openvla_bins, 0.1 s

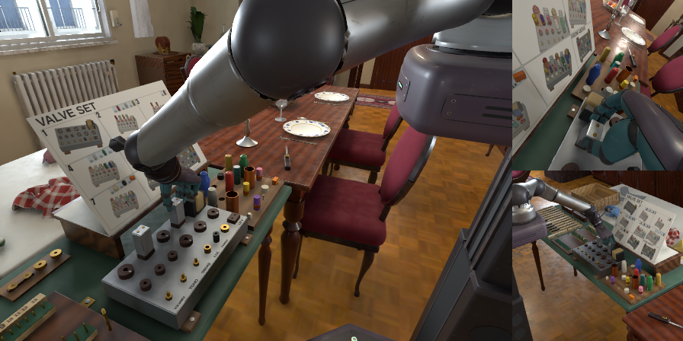R -202 79 722, -19 82 53, 40 -43 81, 26, tips 15 26 124, 24 67 125, 6 67 126, -10 43 56, -22 42 51. Base. Camera 558, 2 -87 -49

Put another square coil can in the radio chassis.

128 128 128 128 128 128 73 128 122 129 129 132 129 128 132 129 128 128 128 128 128 128 128 128 128
